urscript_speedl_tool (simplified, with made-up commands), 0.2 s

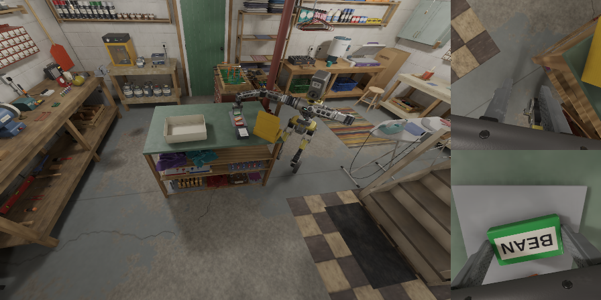R 170 1038 1618, 0 100 0, 93 0 38, 89. L 733 923 1183, -15 97 -21, -80 0 60, 36. Base. Camera 1925, 2 72 70, 100 -3 0

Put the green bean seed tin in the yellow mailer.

right: speedl(in_tool([-0.001, -0.001, -0.009, 0.00, 0.00, 0.00]), a=5)
right: rq_move(63)
left: speedl(in_tool([0.000, 0.000, 0.000, 0.00, 0.00, 0.00]), a=5)
left: rq_move(171)
set_base([0.000, 0.000, 0.00])
